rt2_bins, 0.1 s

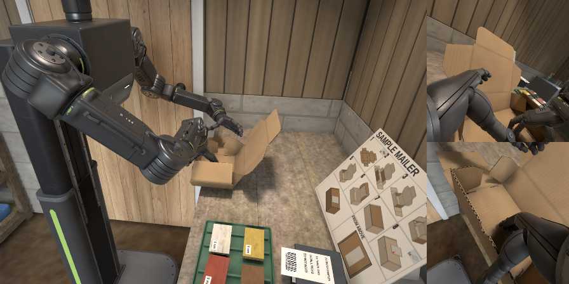R 327 172 851, -35 1 -94, 85 42 -32, 81, tips 12 -16 100, 17 92 103, 3 94 102, -10 96 99, -24 93 82. L 402 288 949, -19 -93 -31, -97 23 -10, 81, tips 13 31 89, 18 -110 90, 4 -111 91, -10 -111 88, -26 -104 71. Base. Camera 465 -686 1440, -9 87 -48, 99 11 2

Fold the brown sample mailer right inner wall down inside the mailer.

0 128 128 128 128 128 128 0 128 128 128 128 128 128 128 128 128 128 128 128 128 128 128 129 128 127 125 128 128 0 128 128 128 128 128 128 128 128 128 128 128 128 128 128 128 128 128 128
